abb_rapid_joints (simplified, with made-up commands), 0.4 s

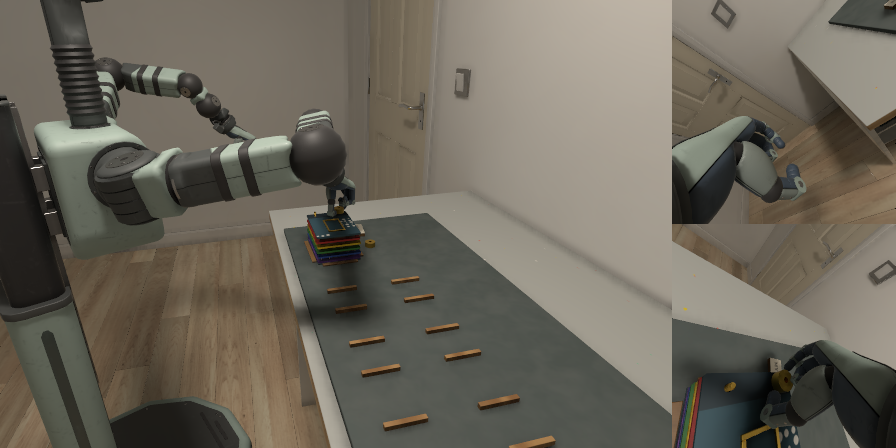R joints 104 46 83 110 62 15 -49, 531 -146 81, 1 1 -100, 93 36 1, 21, tips 13 16 91, 13 63 92, 5 36 62, -8 34 55. L joints 148 56 37 117 49 0 -44, 501 279 136, 0 0 -100, -99 17 -1, 15, tips 14 -20 91, 14 -59 92, 5 -36 62, -8 -34 55. Torso joints 630. Base. Camera -69 -931 469, 55 74 -39, 79 -61 -2
T_ROB_R: MoveAbsJ [104.4,45.9,83.1,109.8,61.9,14.9,-48.9], v10, fine, tool0;
T_ROB_R: g_MoveTo 20.5;
T_ROB_R: Set_thumb [13.4,16.3,90.8];
T_ROB_R: Set_index [13.5,62.6,92.0];
T_ROB_R: Set_middle [5.3,36.3,61.7];
T_ROB_R: Set_ring [-8.2,33.8,55.0];
T_ROB_L: MoveAbsJ [148.4,56.0,37.3,116.7,49.0,0.4,-44.1], v10, fine, tool0;
T_ROB_L: g_MoveTo 15.4;
T_ROB_L: Set_thumb [13.7,-19.5,90.5];
T_ROB_L: Set_index [14.1,-58.8,91.7];
T_ROB_L: Set_middle [5.0,-36.4,62.3];
T_ROB_L: Set_ring [-8.1,-33.6,55.4];
Set_torso [630.0];
Set_base [0.0,0.0,0.0];

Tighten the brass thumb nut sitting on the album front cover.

T_ROB_R: MoveAbsJ [102.6,49.1,83.8,103.0,54.3,-2.1,-78.3], v80, fine, tool0;
T_ROB_R: g_MoveTo 23.0;
T_ROB_R: Set_thumb [13.4,14.3,90.8];
T_ROB_R: Set_index [13.5,63.6,92.0];
T_ROB_R: Set_middle [5.3,36.4,61.4];
T_ROB_R: Set_ring [-8.2,33.4,54.8];
T_ROB_L: MoveAbsJ [148.4,56.0,37.3,116.7,48.9,0.4,-44.2], v10, fine, tool0;
T_ROB_L: Set_thumb [13.6,-19.5,90.5];
T_ROB_L: Set_middle [5.0,-36.4,62.0];
T_ROB_L: Set_ring [-8.1,-33.6,54.9];
Set_base [0.1,-0.1,0.0];
